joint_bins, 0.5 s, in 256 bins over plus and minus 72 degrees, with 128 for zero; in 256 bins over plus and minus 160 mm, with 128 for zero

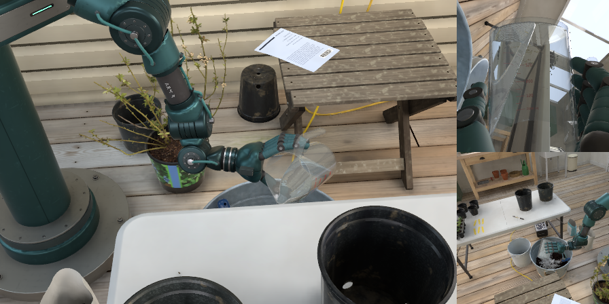R joints -37 115 58 25 -80 0, 632 388 404, 84 54 -4, -19 37 91, 111, tips 0 -72 145, 35 53 147, 12 57 147, -12 58 147, -35 69 148. Camera 1108 -307 1270, -51 50 -70, 74 68 -5

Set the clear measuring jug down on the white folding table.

125 122 136 133 135 117 195 128 127 128 128 128 128 128 128 128 128 128 128 128 129 128
